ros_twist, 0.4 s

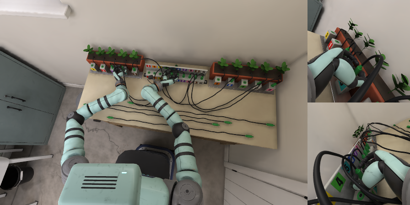R 687 -86 74, 96 -13 -24, -14 -99 -2, 13, tips 14 22 90, 14 57 92, 6 37 63. L 684 231 89, 95 -28 -11, -27 -96 9, 11, tips 15 -23 91, 14 -57 92, 5 -37 62. Base. Camera 250 -139 940, 25 15 -96, 18 -98 -10

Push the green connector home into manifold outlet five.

right_twist: {linear: {x: 0.000, y: 0.001, z: 0.009}, angular: {x: 0.00, y: 0.00, z: 0.00}}
right_gripper: {position: 0.011}
right_thumb: {thumb_x: 0.000, thumb_y: 0.000, thumb_z: 0.000}
right_index: {index_x: 0.000, index_y: 0.000, index_z: 0.000}
right_middle: {middle_x: 0.000, middle_y: 0.000, middle_z: 0.000}
left_twist: {linear: {x: 0.000, y: 0.003, z: 0.014}, angular: {x: 0.00, y: 0.00, z: 0.00}}
left_gripper: {position: 0.011}
left_thumb: {thumb_x: 0.000, thumb_y: 0.000, thumb_z: 0.000}
left_index: {index_x: 0.000, index_y: 0.000, index_z: 0.000}
left_middle: {middle_x: 0.000, middle_y: 0.000, middle_z: 0.000}
cmd_vel: {linear: {x: 0.000, y: 0.000}, angular: {z: 0.000}}
